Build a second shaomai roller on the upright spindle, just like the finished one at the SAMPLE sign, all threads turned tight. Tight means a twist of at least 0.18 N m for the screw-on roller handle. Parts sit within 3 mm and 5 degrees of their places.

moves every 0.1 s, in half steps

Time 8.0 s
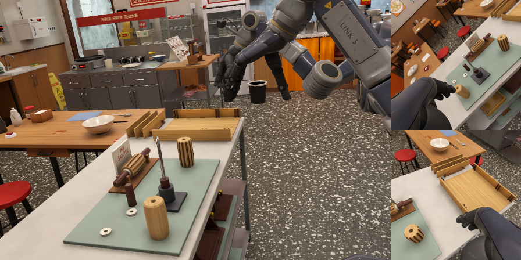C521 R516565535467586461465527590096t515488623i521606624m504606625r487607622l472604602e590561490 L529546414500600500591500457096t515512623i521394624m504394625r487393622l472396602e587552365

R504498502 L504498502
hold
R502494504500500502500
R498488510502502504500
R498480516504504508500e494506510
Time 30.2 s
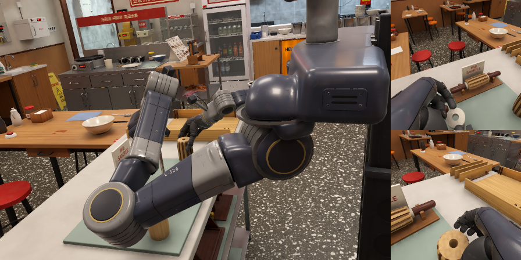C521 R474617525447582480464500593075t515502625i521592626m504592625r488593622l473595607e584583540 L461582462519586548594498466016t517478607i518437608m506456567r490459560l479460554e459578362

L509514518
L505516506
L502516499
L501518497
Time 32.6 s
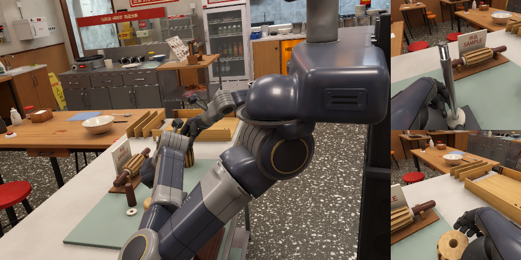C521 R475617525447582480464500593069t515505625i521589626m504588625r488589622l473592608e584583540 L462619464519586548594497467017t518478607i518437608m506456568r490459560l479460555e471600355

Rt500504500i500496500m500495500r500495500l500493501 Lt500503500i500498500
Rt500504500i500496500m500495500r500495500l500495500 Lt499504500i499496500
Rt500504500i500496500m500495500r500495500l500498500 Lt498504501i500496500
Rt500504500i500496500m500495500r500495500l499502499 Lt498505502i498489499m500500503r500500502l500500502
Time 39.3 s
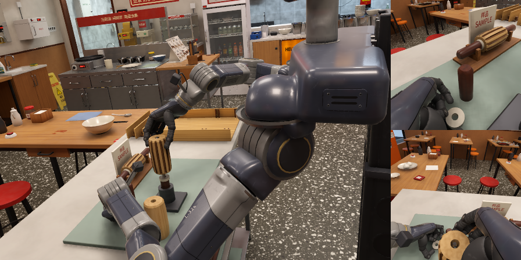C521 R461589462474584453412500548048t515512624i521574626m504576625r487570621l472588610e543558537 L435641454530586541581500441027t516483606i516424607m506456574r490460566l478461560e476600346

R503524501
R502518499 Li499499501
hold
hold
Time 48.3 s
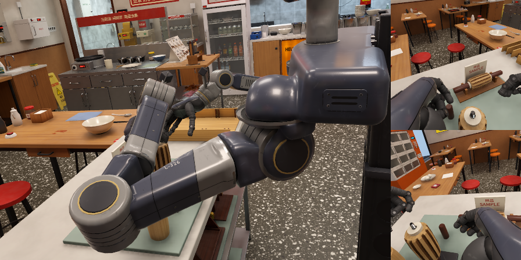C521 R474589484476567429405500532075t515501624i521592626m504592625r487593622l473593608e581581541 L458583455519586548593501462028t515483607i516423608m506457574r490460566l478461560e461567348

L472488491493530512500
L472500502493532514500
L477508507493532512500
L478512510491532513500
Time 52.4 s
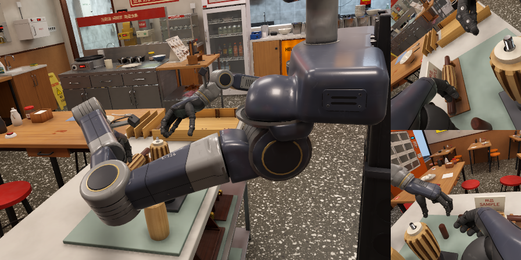C521 R474589485476567429405500532075t515501624i521592626m504592625r487593622l473593608e581581541 L432606465500600500496500400071t515496627i524411625m506409625r490460566l478461560e457571369

L503526496i500513500m500512500e502510499
L504510498t500498498i500510500m500512500e501506502
Lt500490500m500505500
Lt500488500m500504500
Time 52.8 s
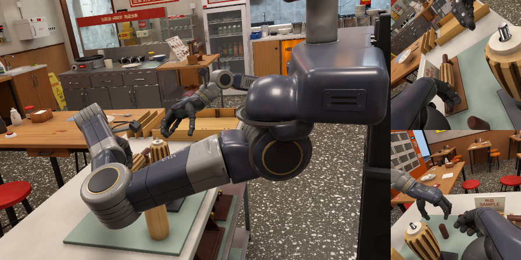C521 R474589485476567429405500532075t515501624i521592626m504592625r487593622l473593608e581581541 L432609465500600500496500400053t515490625i524423625m506422625r490460566l478461560e457572369

Lt500498500i500502500m500501500
Lt500496500i500504500m500505500r500499498l501499498
L501500497t500501500i499500500m501500500r500499500l501500500
L501508497t500494500i500501500m500501500r500500499l500500499
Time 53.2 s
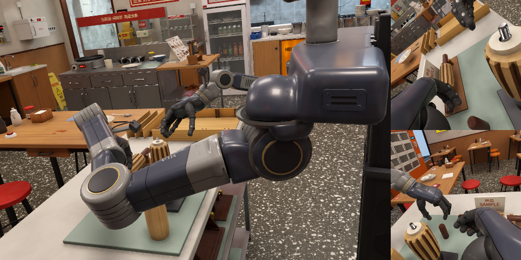C521 R474589485476567429405500532075t515501624i521592626m504592625r487593622l473593608e581581541 L432609465500600500496500400046t515487625i524426625m506425625r490459565l479461559e457572369

L501520497t500497500i500498500m500499500r500501501l500500501
L501538497t500497500i501500500m500501500
L501552497i500498500m500499500r500500501
L501550497i500499500
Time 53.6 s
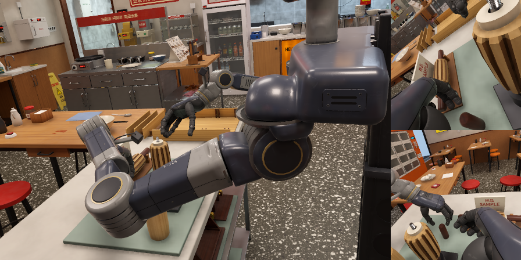C521 R474589485476567429405500532075t515501624i521592626m504592625r487593622l473593608e581581541 L432618465500600500496500400044t515483625i524424625m506424625r490460566l479461560e458577368

L501540497m500499500
L503528496
L504520498
L502510499e501502502
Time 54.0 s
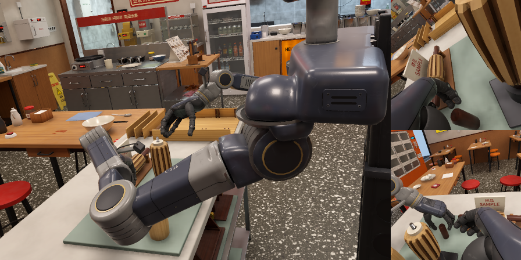C521 R474589485476567429405500532075t515501624i521592626m504592625r487593622l473593608e581581541 L433624464500600500496500400045t515483625i524424625m506423625r490460566l479461560e459581368

Le498494501
hold
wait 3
Lt500495500i500505500m500505500
hold
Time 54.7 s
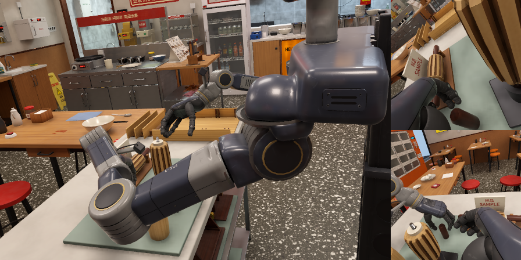C521 R474589485476567429405500532075t515501624i521592626m504592625r487593622l473593608e581581541 L433624464500600500496500400045t515483625i524424625m506423625r490460566l479461560e459580368

Lt500495500i500505500m500505500
Lt500495500i500505500m500505500
Lt500496500i500505500m500505500
Lt500495500i500505500m500505500
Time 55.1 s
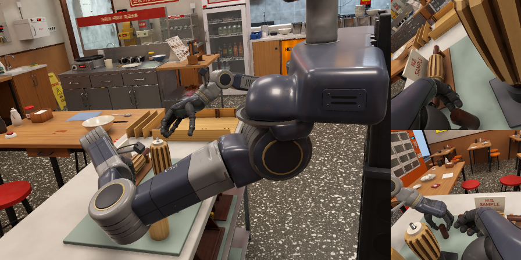C521 R474589485476567429405500532075t515501624i521592626m504592625r487593622l473593608e581581541 L433624464500600500496500400029t515476625i524432625m506431625r490460566l479461560e459580368

Lt500495500i500505500m500505500
Lt500495500i500505500m500505500
Lt500495500i500505500m500505500
Lt500500499i500501500m500502500
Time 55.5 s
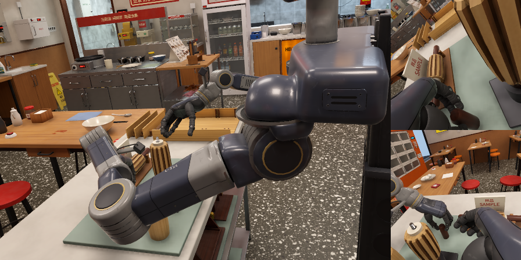C521 R474589485476567429405500532075t515501624i521592626m504592625r487593622l473593608e581581541 L433624465500600500496500400021t515473625i524436626m506437626r490460566l479461560e459580368

Lt501493498i499504499m500502499r500500499l500500499
Lt501485496i499506498m500505498r500500497l500500497
Lt502480495i498509497m500507497
Lt502482495r500500497l501500497
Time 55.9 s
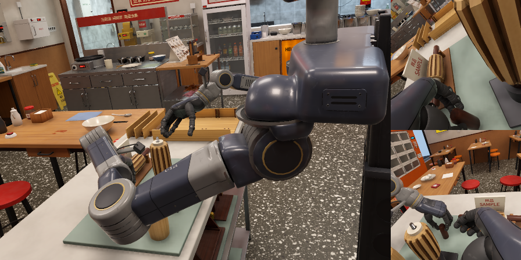C521 R474589485476567429405500532075t515501624i521592626m504592625r487593622l473593608e581581541 L433624464500600500496500400019t515471624i524437626m506437625r490460564l478460557e459580368

Lt502482495i498510497m500508497r500500497l501499498
Lr500500497l501499498
Lr500500497l500500498
hold
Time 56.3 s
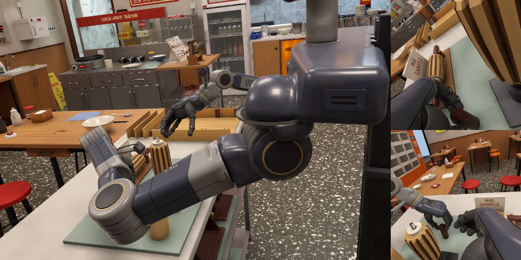C521 R474589485476567429405500532075t515501624i521592626m504592625r487593622l473593608e581581541 L433624464500600500496500400019t515471624i524437626m507437625r490460560l479460554e459580368

Lr500499497l500500498
R502496499
R502490499e496490502 L502492499e501494502
R501482497e496482500 L501482497r499499498l500499498e501484502
R501474497e497474499 L501472497e501474502
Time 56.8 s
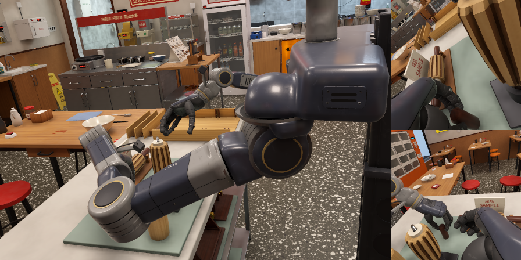C521 R474587485476567429405500532075t515501624i521592626m504592625r487593622l473593608e581579541 L432622465500600500496500400019t515471624i524437626m507437625r490459557l479459552e459579368

R504468498e497468499 L502466499e499468503
R504460498e496464502 L502458499r500498499l500499499e499464503
R502452499e492460502 L502452499e499460503
R501456497e494460501 L501456497e499460503
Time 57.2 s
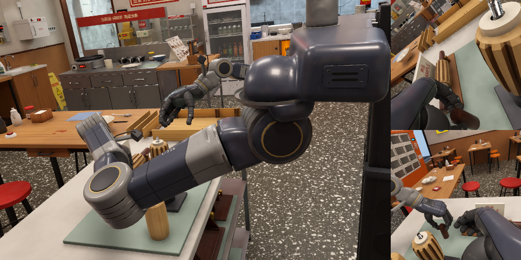C521 R474578485476567429405500532075t515501624i521592626m504592625r487593622l473593608e581571541 L432613465500600500496500400019t515471624i524437626m507437625r490457556l478458551e459571368

R501460497e496460500 L503460496e499462503
R501460497e496462500 L501460497e501464502
R502462499e497464499 L502462499e502464504
R502462499e497462499 L502464499e500462504
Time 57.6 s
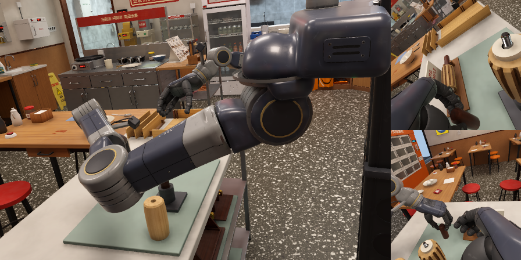C521 R474570485476567429405500532075t515501624i521592626m504592625r487593622l473593608e580563541 L432605464500600500496500400019t515471624i524437626m507437625r490457556l478458550e459562368

R502460499e496460500 L502460499e499460503
R501460497e496462500 L502458499e499462503
R501462497e496464500 L503462496e501464502
R503462496e497464499 L503462496e501464502
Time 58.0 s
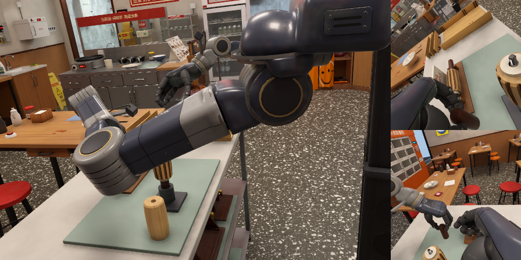C521 R474561485476567429405500532075t515501624i521592626m504592625r487593622l473593608e580554541 L433596465500600500496500400019t515471624i524437626m507437625r490457556l478458550e459554368

R504460498e496460500 L501458497e499460503
R502462499e496462500 L502462499e500462504
R502464499e497464499 L502464499e500464504
R501464497e496464500 L502464499t502483495i499510497m499509496e502464504
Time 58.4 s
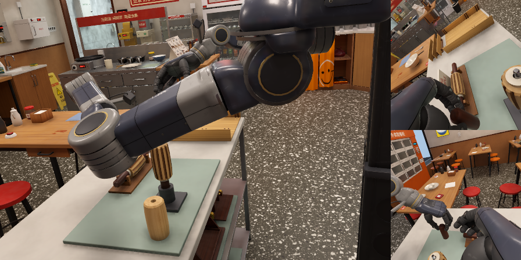C521 R474553485476567429405500532075t515501624i521592626m504592625r487593622l473593608e581546541 L432588465500600500496500400019t515471624i524437626m507437625r490457556l478458550e459545368

R501458497e496460500 L501458497e499460503
R501458497e496460500 L501458497e499460503
R503462496e497462499 L503460496e499462503
R504460498e496462500 L504460498e499462503
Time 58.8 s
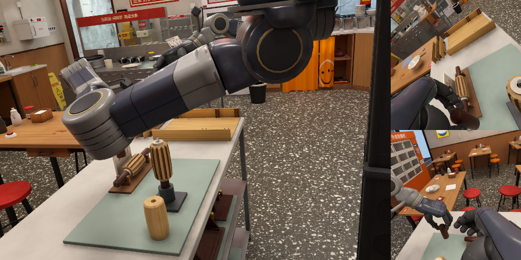C521 R474544485476567429405500532075t515501624i521592626m504592625r487593622l473593608e580537541 L432579464500600500496500400018t515471624i524437626m506438625r490457556l478458550e459537368

R502462499e496464500 L502464499e500464504
R502462499e496464500 L502462499e500464504
R501464497e496464500 L501462497e502464504
R503460496e496460500 L501458497e501460502
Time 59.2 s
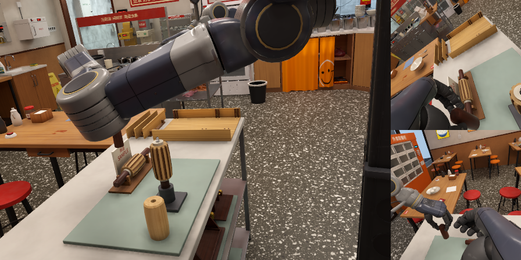C521 R474536485476567429405500532075t515501624i521592626m504592625r487593622l473593608e580529541 L432571465500600500496500400018t515471624i524437626m506438625r490457556l478458550e459529368

R503460496e496460500 L503460496e499460503
R504462498e497464499 L503462496e499464503
R502464499e496464500 L502464499e500464504
R501462497e496464500 L502462499e500464504
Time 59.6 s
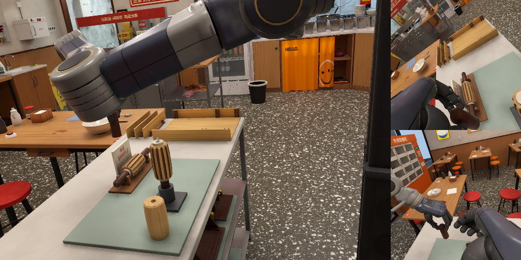C521 R474528485476567429405500532075t515501624i521592626m504592625r487593622l473593608e581521541 L432563464500600500496500400018t515471624i524437626m506438625r490457556l478458550e459520368

R501460497e496462500 L502460499e500462504
R501462497e497462499 L503462496e501462502
R504468498e499464498 L503466496e502464504
R504476498e499472498 L501474497e502470504
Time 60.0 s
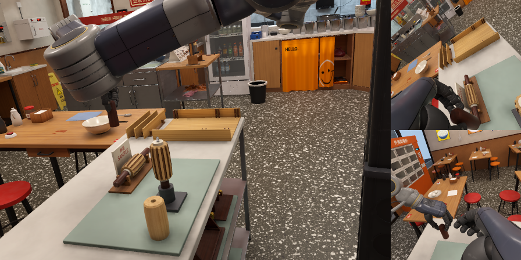C521 R474521485476567429405500532075t515501624i521592626m504592625r487593622l473593608e581512541 L432556464500600500496500400018t515471624i524437626m506438625r490457556l478458550e459512368

R503484496e497482499 L502484499e500480504
R501492497 L502492499
Li498511497m500507498
hold
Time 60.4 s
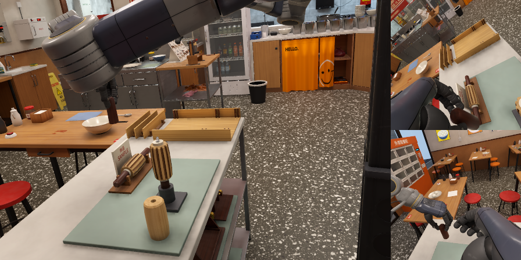C521 R474518485476567429405500532075t515501624i521592626m504592625r487593622l473593608e581510541 L432553465500600500496500400018t515471624i524437626m506438625r490457556l478458550e459509368

hold
hold
hold
Rt500499500i499502500m500496499r500499500
Rt500495500i497506500m500478493r500487499l500495502
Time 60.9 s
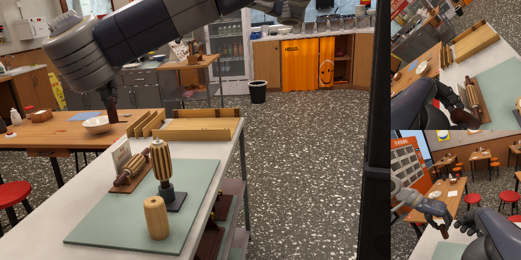C521 R474518485476567429405500532075t515501624i521593626m504591625r487593622l473593608e581510541 L432553465500600500496500400018t515471624i525437626m506438625r490457556l478458550e459509368

Rt500490500i495510499m501461476r501458482l503470501
Rt500489499i495509499m502461459r502450457l507448481
Rt501492498i497507498m502475460r503466450l506454456
Rm501491479r501489467l502480455
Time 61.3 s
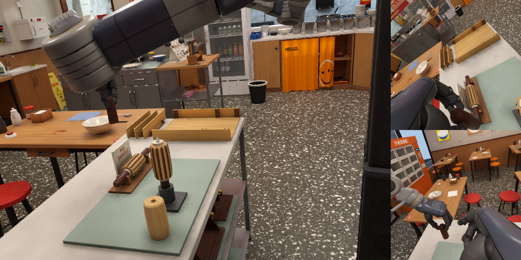C521 R474518485476567429405500532070t515490624i516604624m506546585r489541581l479540588e581510541 L432553465500600500496500400018t515471624i525437626m506438625r490457556l478458550e459509368

Rm500498493l500498474
Rt500499500m500500495r500500498l500502490
Rr501500498
hold
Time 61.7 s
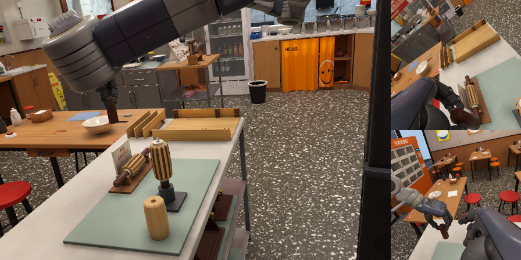C521 R474518485476567429405500532072t515487623i515606623m506544575r490540569l478539561e581510541 L432553465500600500496500400018t515471624i525437626m506438625r490457556l478458550e459509368

Rr500500498
R501504497t500512502i500487502r500500498 L503498496500498500500
R503516496t500516501i500482502 L507500497500494500500
R502536495496502502500t500514501i500484501 L512502497500488500500
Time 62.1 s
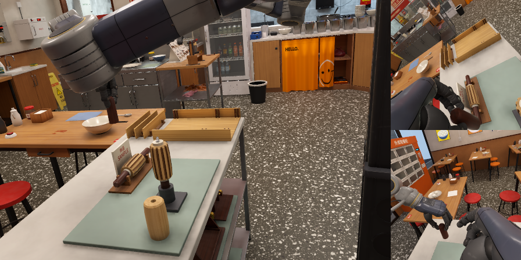C521 R474520485476567429405500532056t515498625i515594625m506544574r490540567l479539560e581511540 L433553464500600500498500400018t515471624i525437626m506438625r490457556l478458550e459509367

R498562492493504503500t500510500i500488500 L516502497500478500500
R497584488491504504500t500512500i500488500e519562469 L522504496500470500500
R497598488491506504500t500512500i500495500e523566460 L525504497501466502500
R499604487491508504500t500509500i500495500e524568453 L527504496501464502500
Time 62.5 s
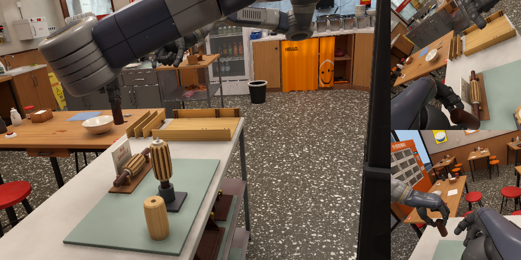C521 R473534483473562426406500534036t515510625i515580625m506544574r490540566l479539560e586524533 L436554464500600500516500401018t515471624i525437626m506438625r490457556l478458550e460510363

R499606487491506504500t500500499i500497500l500500499e523566450 L527506496500462500500
R497608488491506504500t500498500i500499500e516558450 L525506497502462499500
R497608488489506505500t500499500i500498500e513552452 L525506497500464500500
R497606488489506505500t500506500i500494500m500500499r500501498l500500499e509550449 L527506496500464500500
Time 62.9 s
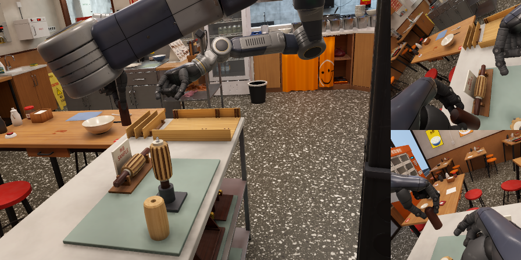C521 R472561480466554423408499539032t515514624i516578625m506544574r490540566l478539559e591538522 L442556464500600500545500411018t515471624i525437626m506438625r490457556l478458550e460510362

R497606488491508504500t500501500i499500500m500499500r500501500l501500500e504552438 L528506498500462500500
R497606488491508504500t500505499i500496499r500500499 L526504499500462500500
R497608488492506506500t499500500i500502500m500500501r500500501l500500501 L527506496500462500500
R497608488492506506500 L527506496500462500500
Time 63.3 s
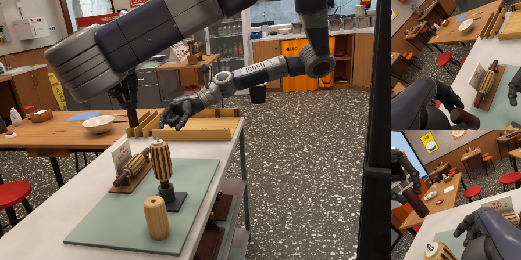C521 R470584478460546420410499544025t515518624i515574625m506543574r490540565l479539559e591551504 L448557463500600500569500428018t515471624i525437626m506438625r490457556l478458550e461513365

R497606488491506504500t500499500 L527506496500464500500
R495602489493504503500 L525506497499464498500e501508535
R496596486493504503500e454522449 L523504498500466500500e500506533
R499590487493506503500e456510481 L522504499500468500500e502508532
